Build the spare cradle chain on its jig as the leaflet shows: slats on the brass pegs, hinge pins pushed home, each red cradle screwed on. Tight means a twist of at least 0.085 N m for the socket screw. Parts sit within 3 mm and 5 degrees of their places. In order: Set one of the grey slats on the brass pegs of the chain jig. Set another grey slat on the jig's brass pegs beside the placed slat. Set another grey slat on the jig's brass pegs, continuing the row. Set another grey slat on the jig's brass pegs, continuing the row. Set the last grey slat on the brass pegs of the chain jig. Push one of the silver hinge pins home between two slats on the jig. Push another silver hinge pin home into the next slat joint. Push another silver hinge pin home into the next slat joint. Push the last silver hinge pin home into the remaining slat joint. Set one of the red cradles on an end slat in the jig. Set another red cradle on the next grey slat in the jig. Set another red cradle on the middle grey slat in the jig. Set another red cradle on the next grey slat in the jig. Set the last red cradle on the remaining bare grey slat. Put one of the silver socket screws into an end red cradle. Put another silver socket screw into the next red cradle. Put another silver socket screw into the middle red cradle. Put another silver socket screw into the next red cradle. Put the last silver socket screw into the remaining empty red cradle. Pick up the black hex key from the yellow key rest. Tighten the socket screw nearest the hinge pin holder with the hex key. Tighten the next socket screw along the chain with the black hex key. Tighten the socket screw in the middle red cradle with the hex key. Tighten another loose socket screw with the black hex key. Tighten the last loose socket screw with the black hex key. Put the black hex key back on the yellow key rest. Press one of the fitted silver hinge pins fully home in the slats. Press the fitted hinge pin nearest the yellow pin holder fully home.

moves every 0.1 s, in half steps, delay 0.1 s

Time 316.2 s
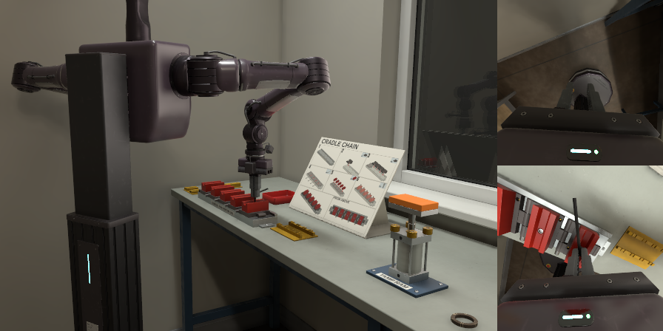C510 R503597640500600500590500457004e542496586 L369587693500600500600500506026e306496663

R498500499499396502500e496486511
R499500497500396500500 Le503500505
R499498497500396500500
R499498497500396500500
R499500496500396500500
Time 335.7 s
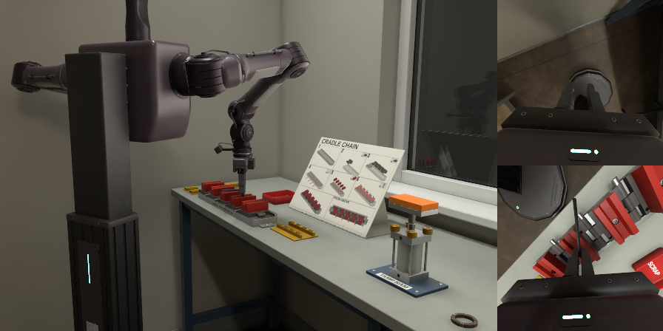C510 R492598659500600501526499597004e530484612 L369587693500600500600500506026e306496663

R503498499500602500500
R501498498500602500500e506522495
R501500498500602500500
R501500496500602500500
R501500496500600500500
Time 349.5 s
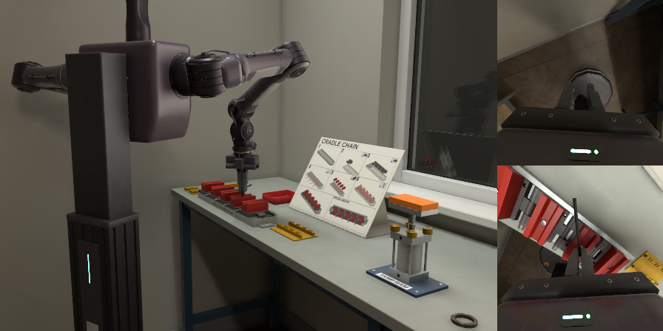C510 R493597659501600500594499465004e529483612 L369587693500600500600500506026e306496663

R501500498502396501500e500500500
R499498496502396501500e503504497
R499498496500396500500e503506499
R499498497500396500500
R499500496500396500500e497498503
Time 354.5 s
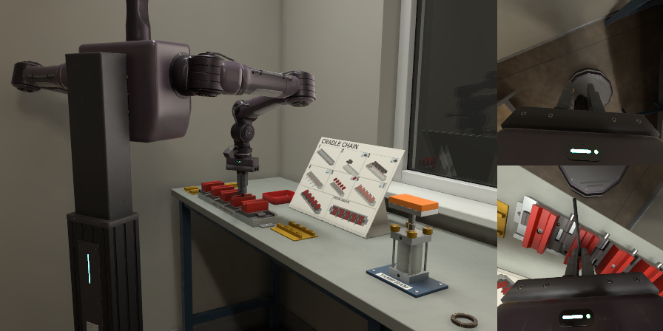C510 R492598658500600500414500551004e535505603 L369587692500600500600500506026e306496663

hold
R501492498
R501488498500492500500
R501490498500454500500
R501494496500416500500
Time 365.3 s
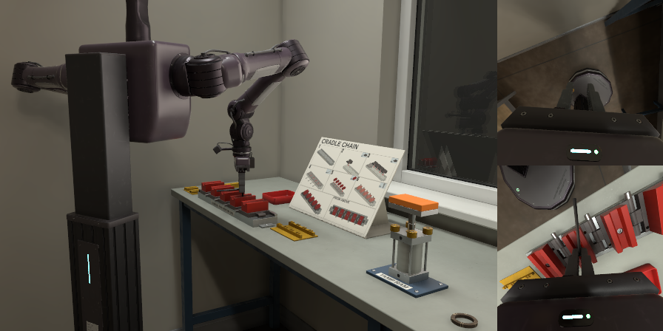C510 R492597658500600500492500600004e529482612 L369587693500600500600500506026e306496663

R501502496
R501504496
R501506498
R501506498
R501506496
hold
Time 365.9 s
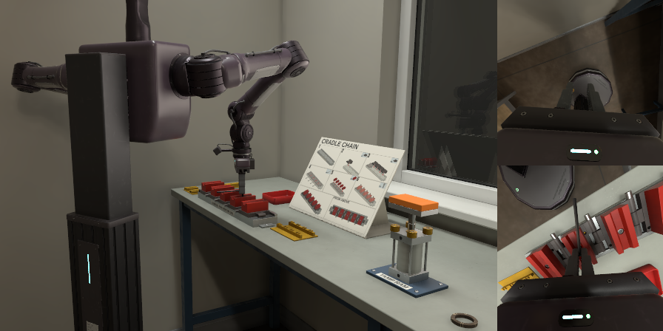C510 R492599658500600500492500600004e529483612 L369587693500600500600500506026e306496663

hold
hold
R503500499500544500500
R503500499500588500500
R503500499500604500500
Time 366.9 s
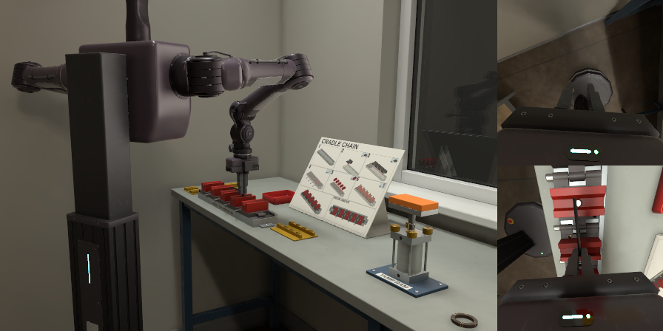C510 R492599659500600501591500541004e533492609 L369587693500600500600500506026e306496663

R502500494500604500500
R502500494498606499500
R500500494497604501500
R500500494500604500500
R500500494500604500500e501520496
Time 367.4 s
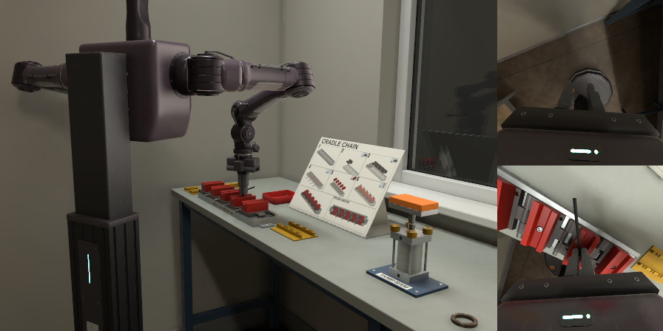C510 R493599659501600500584499446004e534498606 L370587693500600500600500506026e306495663

R498500493499604502500
R498500493499604502500
R498500493499604502500e502516494
R496500492499604502500e499500502
R495500494499604502500e499496504
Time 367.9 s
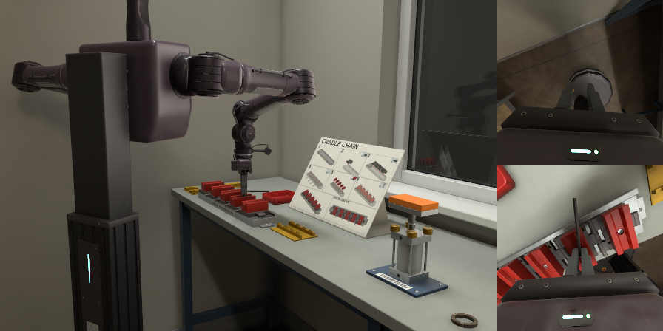C510 R494599659501600500510500400004e535503604 L370587693500600500600500506026e306496663

R495500494499604502500
R495500496499604502500e500502500
R495500496499604502500e499498502
R495500496499604502500
R494500498502604501500e500502500
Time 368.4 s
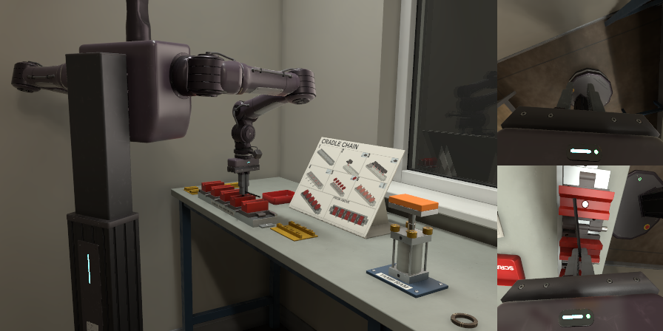C510 R493599658500600499416500446004e535503604 L370587693500600500600500506026e306496663

R494500498502600501500e499494504
R496500499501578503500
R497500497501552503500
R499500497500528500500
R499500497500510500500
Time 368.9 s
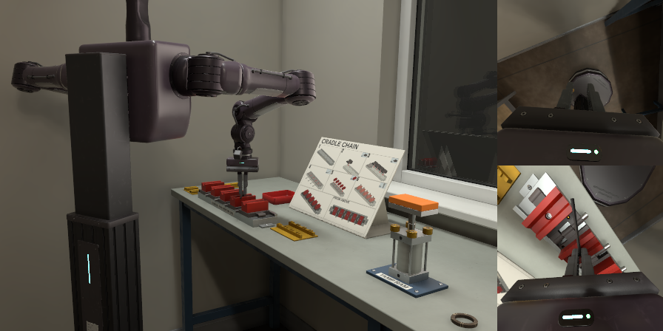C510 R493599658500600500401500514004e535504603 L369587693500600500600500506026e306496663

hold
hold
R499500497502492501500
R499498497502484501500
R499486497e502484501
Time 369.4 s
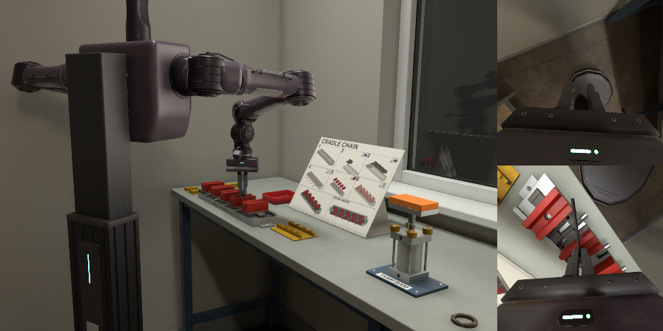C510 R493599658500600500401500511004e535505604 L369587693500600500600500506026e306496663

R499472497499496502500e501470504
R501460498e501460504
R503456499500498500500e501456504
R500464500500490500500e496460507
R499476502500478500500e495466509
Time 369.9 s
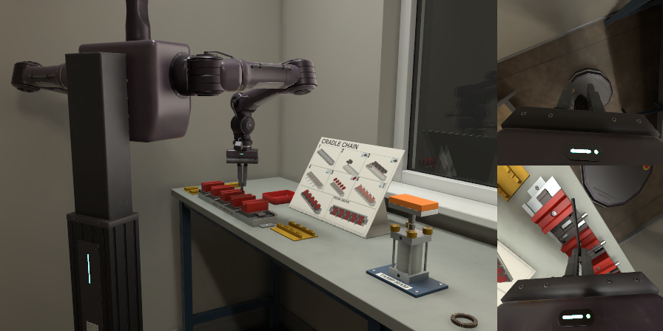C510 R492590658499600500400499507004e536496604 L369587693500600500600500506026e306496663

R496486505500454500500
R496490507500430500500
R495496509500414500500
R495498509500408500500
R495498509500404500500e485480521
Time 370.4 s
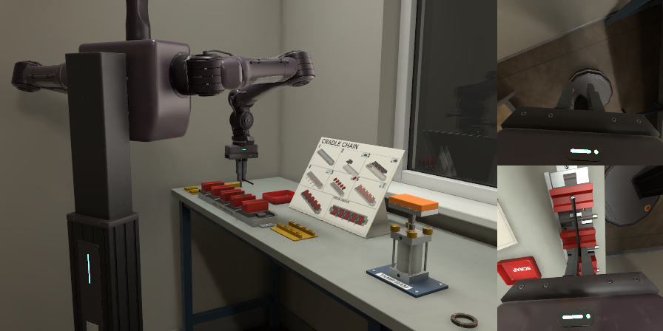C510 R491588660499600499414499449004e534490607 L369587693500600500600500506026e306495663

R495498511500402500500e483472522
R493498508499400502500
R493498508499400502500
R495498511502402501500
R495500509502402501500
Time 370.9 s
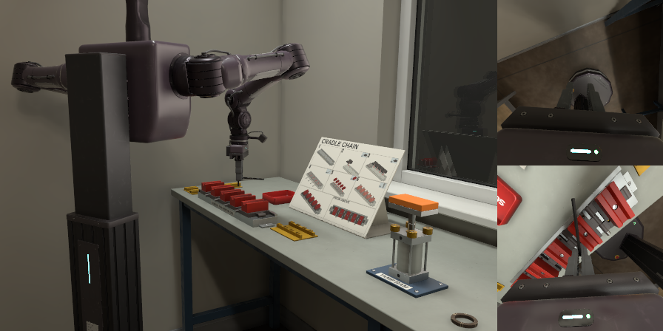C510 R489588664499600498490498400004e530485612 L369587693500600500600500506026e306496663

R495498509500400500500
R495498511500400500500
R495498511500400500500
R495500511500400500500
R495498509502402501500e478476516
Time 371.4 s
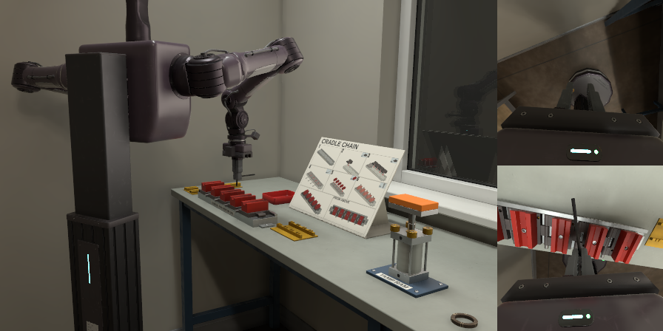C510 R488588667501600498569498427004e525480616 L369587693500600500600500506026e306496663

R493498508501402503500e473474519
R493498508499400502500e478482516
R495498511500400500500e488498513
R496498511502400501500e488500511
R495500511500400500500e488500511
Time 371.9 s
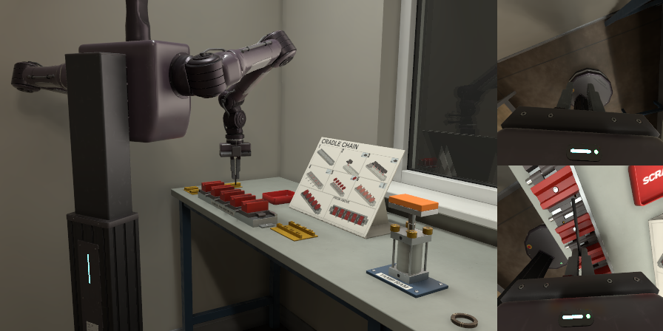C510 R486588671501600499597499523004e520475620 L369587693500600500600500506026e306496663

R493500508500402500500e493506510
R493498508500402500500e491502510
R495500509502406501500e493504508
R495504509500412500500e488502511
R496510507500424500500e490508512
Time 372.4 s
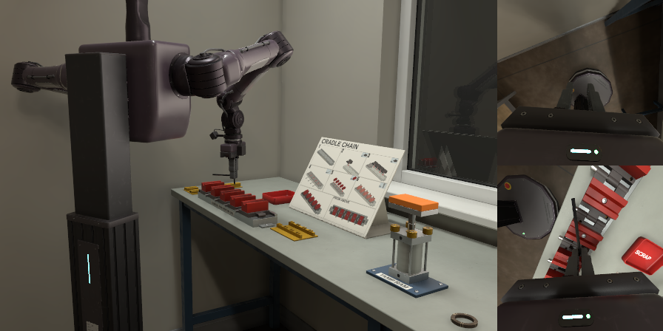C510 R484588674501600501541499591004e518475622 L369586693500600500600500506026e306496663

R496514505500440500500e497516510
R499516504500464500500
R501520498
hold
R499502497
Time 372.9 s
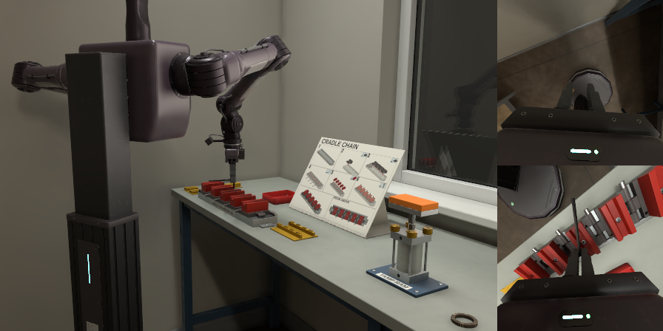C510 R484593676501600500504500600004e516478625 L369587693500600500600500506026e306496663

hold
R501500496
hold
hold
R494506506499498502500
R490516513499498504500
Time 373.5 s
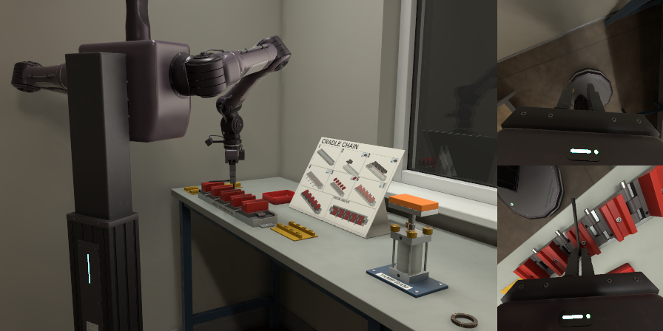C510 R484593676501600501504499600004e516478625 L369587693500600500600500506026e306496663

R493516510
R497512501
R501506496
hold
hold
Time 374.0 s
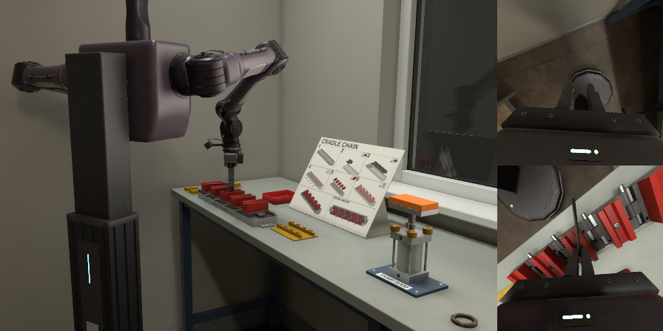C510 R482597678499600500503500600004e515481627 L369587693500600500600500506026e306496663

hold
R500502500
R498504499
R499504497
R501504496
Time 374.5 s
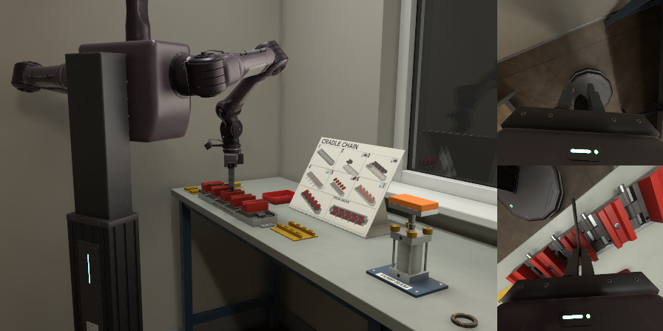C510 R482597678499600500503500600004e514482628 L369587693500600500600500506026e306496663

R501506496
R501506496
hold
hold
R501502498500542500500
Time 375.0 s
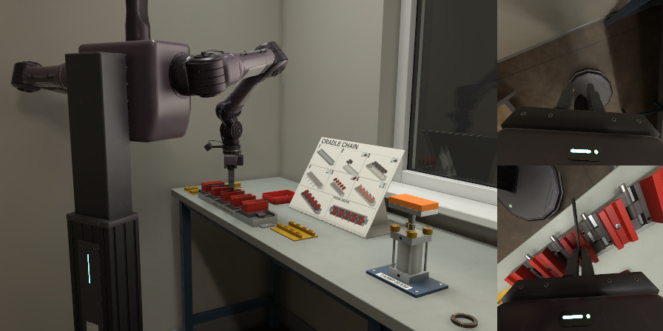C510 R482598678499600500503500600004e514482628 L369587693500600500600500506026e306496663

R500500500500586500500
R500500500502600501500
R500500500502600501500
R503500499500602500500
R503500499500602500500
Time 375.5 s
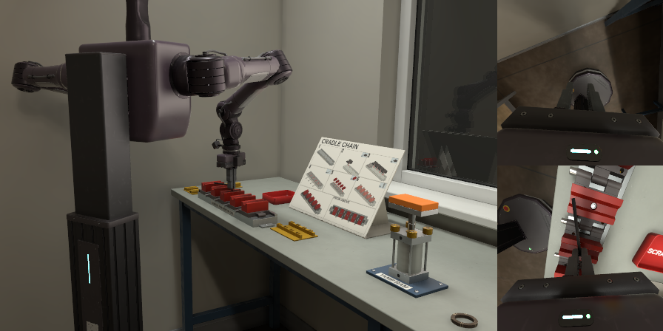C510 R482598679500600501574500568004e518489626 L370587693500600500600500506026e306496663

R503500499502600501500
R501500498502600501500
R501500496500600500500e503524497
R501500496500602500500
R501500496500602500500
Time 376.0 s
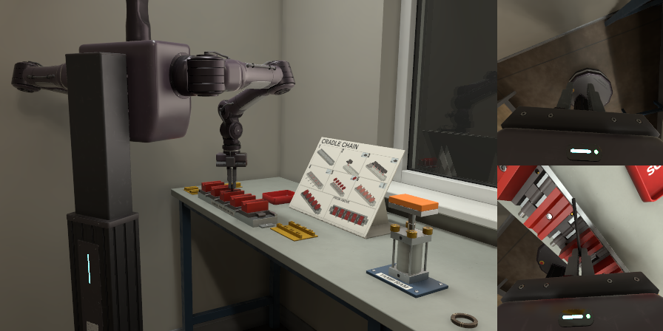C510 R483598679501600500598499478004e521497624 L370587693500600500600500506026e306496663

R501500496501600503500
R501500496501600503500
R499500496500600500500e497514501
R499500496500600500500e497498503
R499500496500600500500e497500503
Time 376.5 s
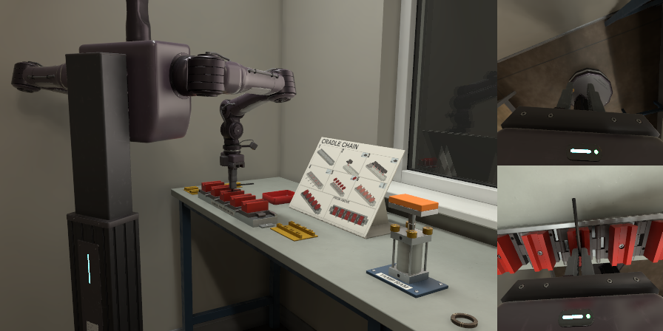C510 R483598678501600500538499407004e522503622 L370586692500600500600500506026e306496663

R497500495500602500500e497500501
R497500495502602501500e497504503
R497500497501600503500e500500500
R497500497501600503500e500500500
R497500497500600500500e497498503
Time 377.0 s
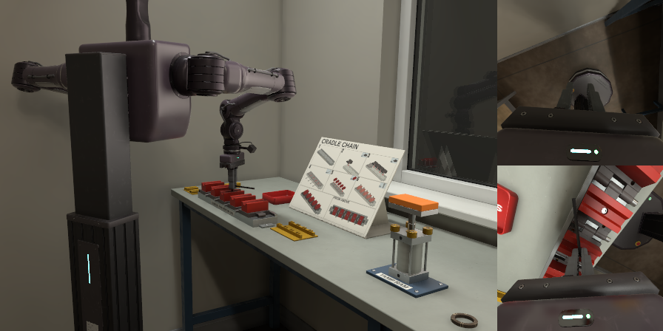C510 R483598678501600499445500416004e522502622 L370587692500600500600500506026e306496663

R497500497500600500500
R496500499502602501500e501504498
R496500499502602501500e501500498
R498500499502600501500e501506498
R498500499502596501500e500502500
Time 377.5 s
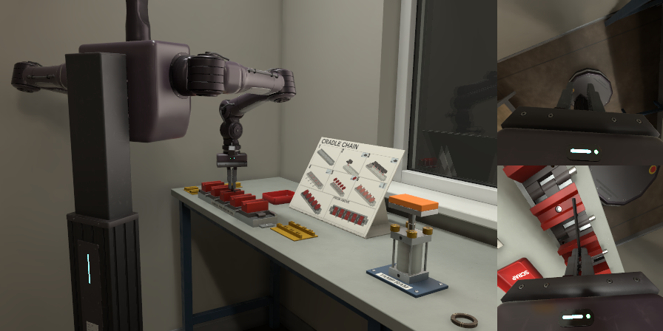C510 R483598677500600499400500497004e522503622 L369587692500600500600500506026e306496663

R498500499502576501500
R500498500502550501500
R500492500502524501500
R501486498502500501500
R501488498500456500500e496480507
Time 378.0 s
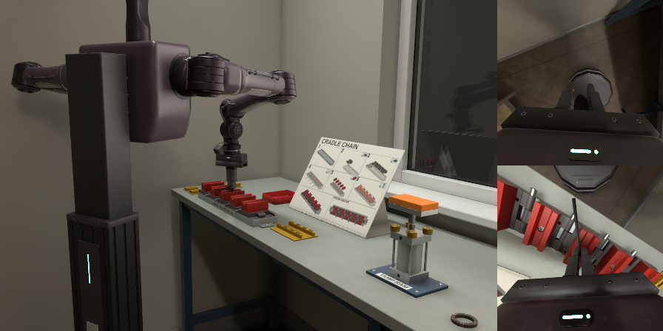C510 R482598677500600499411500546004e522504621 L370587693500600500600500506026e306496663

R501494496500416500500e493474510
R503498497500400500500
R503500497500396500500
R503500499500396500500e491476510
R503498499500396500500
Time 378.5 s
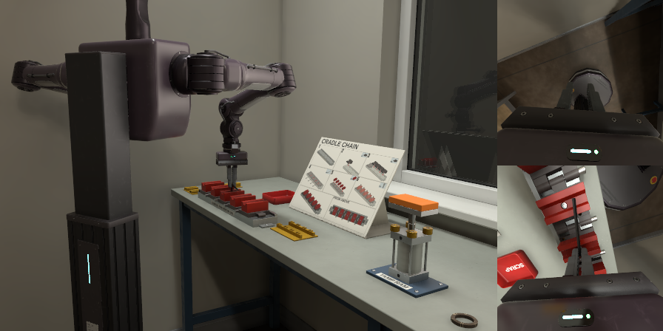C510 R483597678500600499406500466004e522499623 L369587693500600500600500506026e306495664

R503498497500396500500e491468510
R503496499500396500500e491478508
R502498501500396500500
R501500498500396500500
R502498501500396500500e484470512
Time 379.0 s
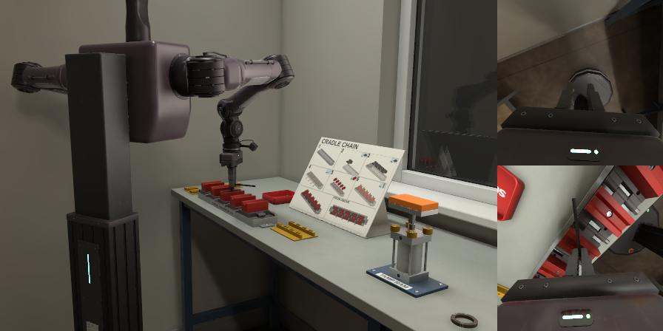C510 R483597678501600500477500403004e520492625 L369587693500600500600500506026e306496663

R500500500500396500500
R498498499500396500500
R499498497500396500500
R501498498500396500500
R500498500500396500500e490486505
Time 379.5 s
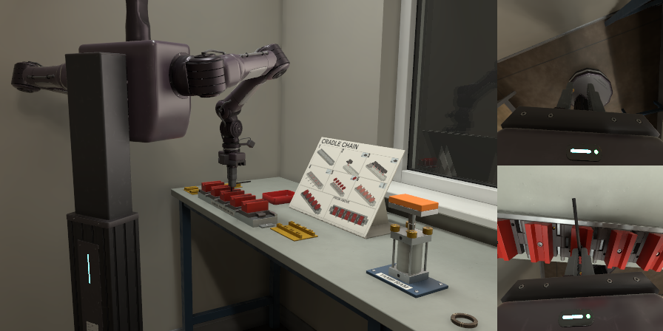C510 R483597678501600500569499428004e516484627 L369587693500600500600500506026e306496663

R498498499499396502500e500500500
R499500497499396502500e502510501
R499500497502396501500
R499500497502396501500e500500500
R499498496500394500500e497504503
